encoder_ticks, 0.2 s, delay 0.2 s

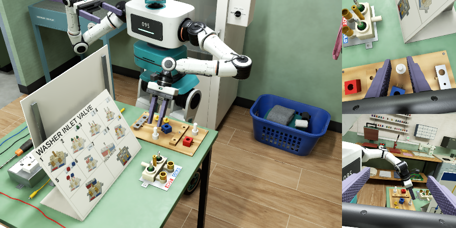R joints 45 34 5 128 -60 80 -12, 306 -82 429, -2 99 -12, 100 3 3, 128. L joints 67 72 -72 132 -126 81 70, 456 303 89, 50 8 -86, 15 -99 0, 36. Torso joints 377. Base. Camera 1347 1070 992, -64 -49 -59, -61 79 0
2564,2433,2102,3505,1370,2960,1914,128,2810,2867,1230,3555,614,2968,2840,36,377,0,0,2048

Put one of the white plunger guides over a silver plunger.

2562,2432,2103,3506,1370,2960,1913,128,2775,2868,1183,3544,547,2912,2865,36,378,0,0,2048
